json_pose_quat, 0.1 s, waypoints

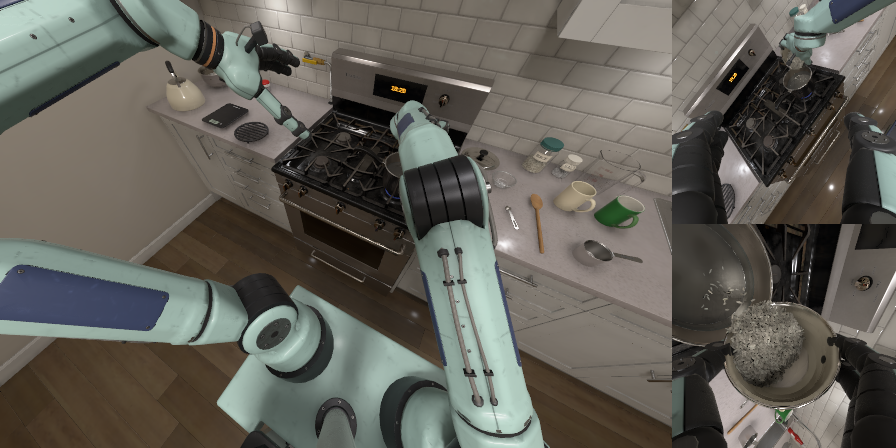R 807 78 202, 73 -23 -65, 66 -3 75, 113, tips 0 -71 177, 15 67 178, -15 63 178. L 451 380 453, 71 -31 -64, -65 -63 -42, 152, tips 0 92 177, 15 -91 178, -15 -91 178. Camera 33 36 705, 50 29 -82, 50 -87 0
{"right": {"position": [0.807, 0.078, 0.202], "rotation": [0.357, 0.682, 0.600, 0.218], "gripper": 0.113, "thumb": [0.000, -0.071, 0.177], "index": [0.015, 0.067, 0.178], "middle": [-0.015, 0.063, 0.178]}, "left": {"position": [0.451, 0.380, 0.453], "rotation": [0.035, -0.798, 0.427, -0.424], "gripper": 0.152, "thumb": [0.000, 0.092, 0.177], "index": [0.015, -0.091, 0.178], "middle": [-0.015, -0.091, 0.178]}}

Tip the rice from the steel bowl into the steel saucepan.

{"right": {"position": [0.805, 0.081, 0.204], "rotation": [0.379, 0.671, 0.601, 0.210], "gripper": 0.099, "thumb": [0.000, -0.049, 0.178], "index": [0.015, 0.046, 0.178], "middle": [-0.015, 0.045, 0.178]}}
